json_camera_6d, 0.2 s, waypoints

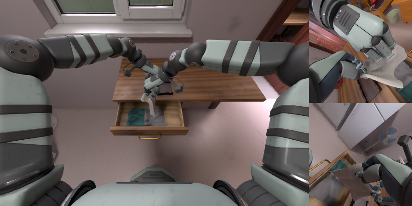R -11 -32 543, 1 58 81, -100 0 0, 0, tips 12 36 102, 14 49 105, 3 48 105, -11 44 102. L -10 -101 590, 0 57 82, -100 0 -1, 0, tips 14 -37 102, 15 -50 105, 3 -47 104, -11 -44 102. Base. Head 0 55. Camera 1414, 0 -57 -82
{"right": {"position": [-0.011, -0.032, 0.543], "rotation": [0.000, 0.814, -0.580, -1.000, 0.003, 0.004], "gripper": 0.000, "thumb": [0.012, 0.036, 0.102], "index": [0.014, 0.049, 0.105], "middle": [0.003, 0.048, 0.105], "ring": [-0.011, 0.044, 0.102]}, "left": {"position": [-0.010, -0.101, 0.590], "rotation": [0.007, 0.823, -0.568, -1.000, 0.005, -0.006], "gripper": 0.000, "thumb": [0.014, -0.037, 0.102], "index": [0.015, -0.050, 0.105], "middle": [0.003, -0.047, 0.104], "ring": [-0.011, -0.044, 0.102]}, "base": [0.000, 0.000, 0.000], "head": [0.000, 0.960]}

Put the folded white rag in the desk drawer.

{"right": {"position": [-0.016, -0.030, 0.544], "rotation": [0.018, 0.816, -0.577, -1.000, 0.013, -0.013], "gripper": 0.000, "thumb": [0.016, 0.057, 0.092], "index": [0.016, 0.033, 0.098], "middle": [0.004, 0.040, 0.102], "ring": [-0.011, 0.043, 0.102]}, "left": {"position": [-0.017, -0.099, 0.590], "rotation": [0.025, 0.825, -0.564, -1.000, 0.014, -0.023], "gripper": 0.000, "thumb": [0.016, -0.056, 0.092], "index": [0.016, -0.034, 0.099], "middle": [0.003, -0.041, 0.101], "ring": [-0.011, -0.044, 0.102]}, "base": [0.000, 0.000, 0.000], "head": [0.003, 0.960]}
